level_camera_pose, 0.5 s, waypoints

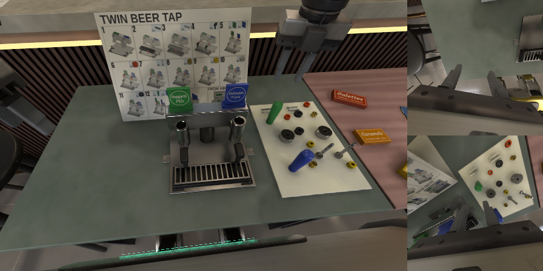R 203 237 342, 0 100 -1, 98 0 -22, 36. L -302 218 179, 0 100 0, 97 0 -24, 59. Base. Head -6 55. Camera 428, 0 82 57, 100 0 0
R551559336500600499598500478036 L425554295500600500597500476059 B500500500 E500500

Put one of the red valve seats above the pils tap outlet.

R571581343500600500591500459036 E499500
